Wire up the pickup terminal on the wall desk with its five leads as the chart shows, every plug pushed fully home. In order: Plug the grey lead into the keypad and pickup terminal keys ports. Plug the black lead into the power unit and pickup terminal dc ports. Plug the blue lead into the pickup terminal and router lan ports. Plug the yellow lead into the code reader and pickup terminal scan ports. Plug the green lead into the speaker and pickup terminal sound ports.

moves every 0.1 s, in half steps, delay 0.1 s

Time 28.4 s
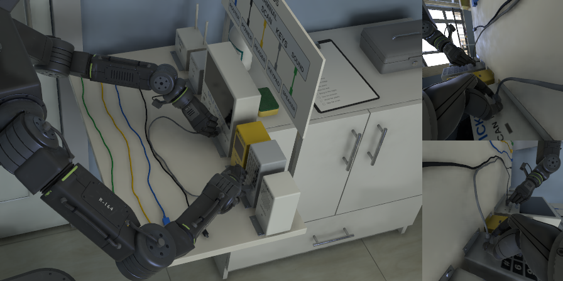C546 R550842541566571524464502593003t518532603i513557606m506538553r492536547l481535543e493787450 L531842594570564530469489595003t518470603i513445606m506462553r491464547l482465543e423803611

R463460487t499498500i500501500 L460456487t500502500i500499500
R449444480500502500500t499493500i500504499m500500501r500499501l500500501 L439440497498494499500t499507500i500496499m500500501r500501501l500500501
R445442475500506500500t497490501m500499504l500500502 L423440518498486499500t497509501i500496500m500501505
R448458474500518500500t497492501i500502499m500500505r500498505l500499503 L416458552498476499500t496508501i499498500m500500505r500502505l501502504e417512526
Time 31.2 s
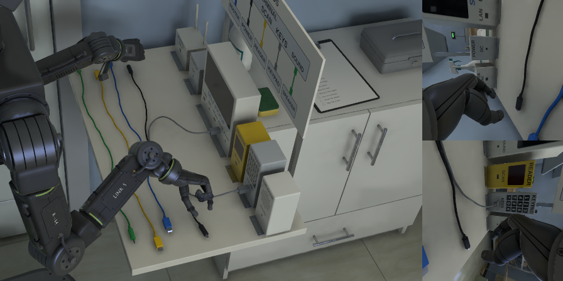C546 R523836518537571440585500553016t513519605i513560605m505537562r492534555l482533549e443821475 L470836658488571570402501482017t512481604i512440606m505463562r491466555l482467550e385818595

L498500499
hold
R498500499
hold
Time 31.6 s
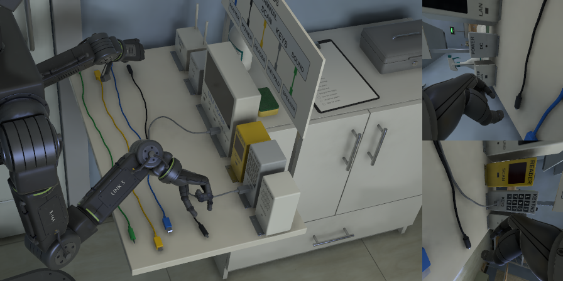C546 R523836518536571439586500552016t513519605i513560605m505537562r492534555l482533549e441822477 L469837658486571569402500479017t512481604i512440606m505463562r491466555l482467550e387819594

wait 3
R499500497 L499498497
hold
hold
R503520492500504500500 L497518501500494500500
R507542490501506498500 L497540505500488500500
R508558488501508498500 L496554507500484500500e516506484
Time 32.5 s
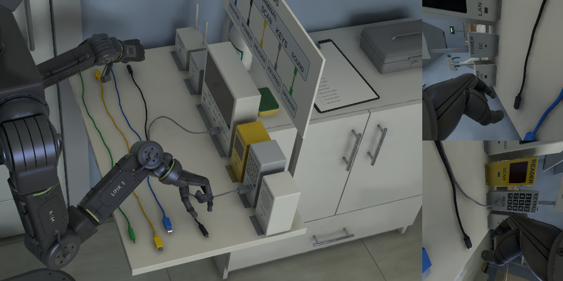C546 R524838518536571439586500551016t513519605i513560605m505537562r492534555l482533549e441821477 L469838658485571569402500478017t512481604i512440606m505463562r491466555l482467550e387819594

R507560490 L497558505500486500500e511502495
R503556492 L498552503e503500502
R501548496500502500500 L497548501500496500500e502500501
R499532497 L498532499e501500498
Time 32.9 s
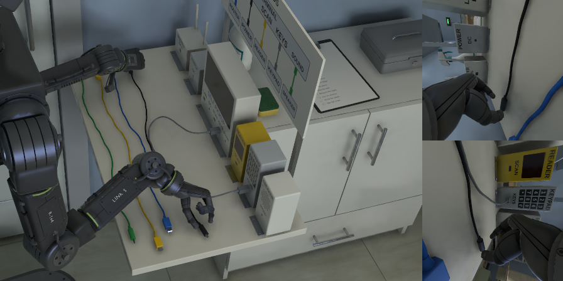C546 R525847517534571438588500548016t513519605i513560605m505537562r492534555l482533549e440822477 L469847659480571568404500471017t512481604i512440606m505463562r491466555l482467550e388819592

R499516497 Le501500498
hold
hold
R498500499
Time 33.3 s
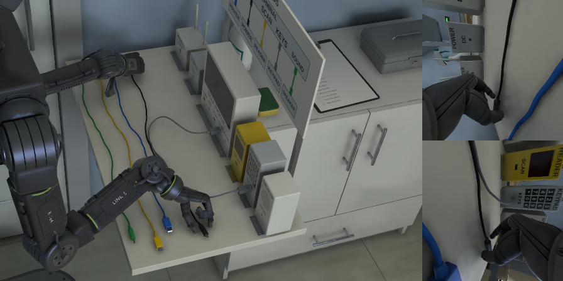C546 R525851516534571438588500548016t513519605i513560605m505537562r492534555l482533549e440822477 L469851659479571567404500471017t512481604i512440606m505463562r491466555l482467550e388819592

hold
R498500499t500505500i500495500 Lt500495500i500506500
L498500499
R498502499t500505500i500495500 Li500507500
Rt499504500i500495500 Lt500496500i501507500
Rt500504500i501495500 L498500499t500497500i501507500
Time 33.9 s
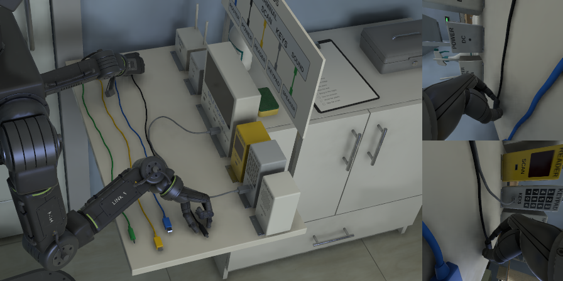C546 R525851516534571438588500548010t513524605i513556605m505537562r492534555l482533549e439822477 L469851659479571567404500471009t513477604i513446606m505463562r491466555l482467550e388819592

Rt500505500i500494500 Lt500497500i501507499
Rt501505500i501494500 Lt500496500i501507499
R499500497t500505500i501493500 Lt500499500i500503499
R499496497500498500500t501502499i501495499 L498496499t501495499i501506498
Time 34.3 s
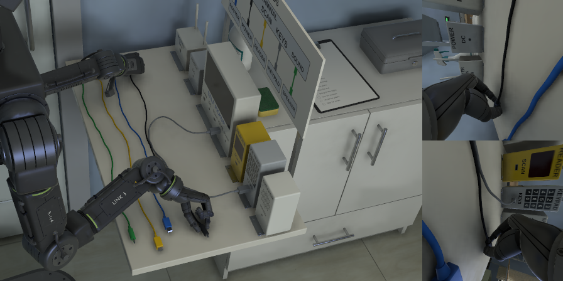C546 R525851517534571438588500548004t512528605i513551606m505537562r492534555l482533549e439822477 L469851659480571568404500471004t513474605i513452606m505463562r491466555l482467550e388819592

R498478496500490500500t501507498i502491497m500500499r500500499 L498478499500508500500t501491497i502510496m500500497r500500498l500500498
R497456498500480500500t501511496i502487495m500500497r500500497l501500498 L497456498500520500500i502509497l501500498
R494434508500468500500t501510497i501492497 L500436493500534500500t500495498i500505498r500500497
R488424525500460500500t500507498i500496498m500500497 L503430488500542500500t500494498i500505498m501500497l501500498
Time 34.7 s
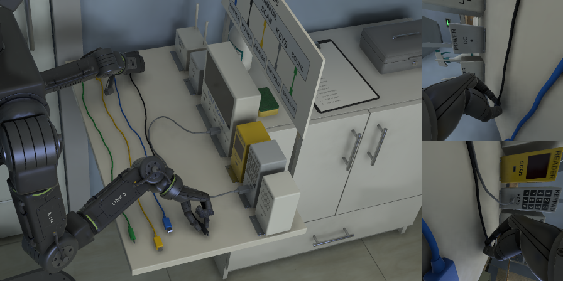C546 R525848516536571439586500552002t513528605i514549606m505537561r492534554l482533549e439822475 L469848660482571568403500474003t513474604i514453605m505463560r491466554l482467549e387819593

R481436560500456500500t501507498i501494498m500500497r500500498l500500498 L511442483500548500500t501493498i501507498r500500498
R474454596500454500500t500508497i501492497r500500498 L514460483500552500500t501492498i501508498m500500497r500500498l500500498
R468472621500454500500t501509497i502490497m500500497r500500498l500500498 L518478481500552500500t501491498i502509497m500500497r500500498l500500498
R465480633500456500500t501510496i502489496r500500498l500501498 L522488479500552500500t501489497i502510496r500500498
